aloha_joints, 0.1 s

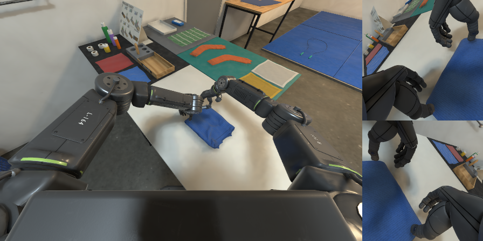R joints 62 28 -73 57 86 -56 -40, 619 -152 51, -7 -12 -99, 49 86 -14, 34, tips 13 16 104, 17 63 105, 3 63 105, -11 63 102, -23 65 92. L joints 83 1 -117 78 57 -70 112, 528 -44 52, -13 -5 -99, -93 -34 14, 34, tips 12 -16 104, 18 -63 106, 3 -63 105, -11 -64 102, -23 -65 92. Torso joints 770. Base. Head 0 57. Camera 125 -1 627, 55 0 -84, 0 -100 0
[1.446, 0.021, -2.042, 1.354, 1.003, -1.217, 1.954, 0.43, 0.012, -0.016, 0.104, 0.018, -0.063, 0.106, 0.003, -0.063, 0.105, -0.011, -0.064, 0.102, -0.023, -0.065, 0.092, 1.089, 0.482, -1.280, 0.993, 1.505, -0.969, -0.700, 0.43, 0.013, 0.016, 0.104, 0.017, 0.063, 0.105, 0.003, 0.063, 0.105, -0.011, 0.063, 0.102, -0.023, 0.065, 0.092, 0.770, 0.000, 0.000, 0.000, -0.001, 0.990]

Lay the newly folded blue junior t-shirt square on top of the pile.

[1.429, 0.014, -2.048, 1.334, 0.993, -1.205, 1.952, 0.43, 0.013, -0.016, 0.104, 0.018, -0.063, 0.106, 0.003, -0.064, 0.105, -0.011, -0.064, 0.102, -0.023, -0.066, 0.092, 1.078, 0.470, -1.278, 0.968, 1.506, -0.958, -0.718, 0.43, 0.012, 0.016, 0.104, 0.017, 0.064, 0.105, 0.003, 0.064, 0.105, -0.011, 0.064, 0.102, -0.023, 0.065, 0.092, 0.770, 0.000, 0.000, 0.000, -0.002, 0.990]
